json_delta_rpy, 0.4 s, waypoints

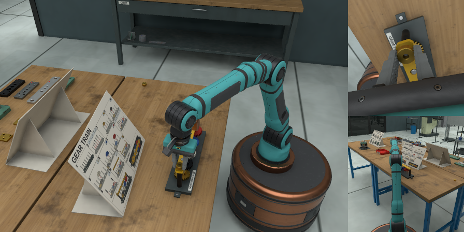R 551 668 982, 1 0 -100, 98 -17 0, 26. Base. Camera 450 1477 1818, 12 -79 -60, -99 -15 0

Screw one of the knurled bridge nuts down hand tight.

{"arm": {"position": {"x": -0.1, "y": -0.5, "z": 0.5}, "rotation": {"roll": -0.1, "pitch": 0.1, "yaw": -11.6}, "grip": 0.14}}
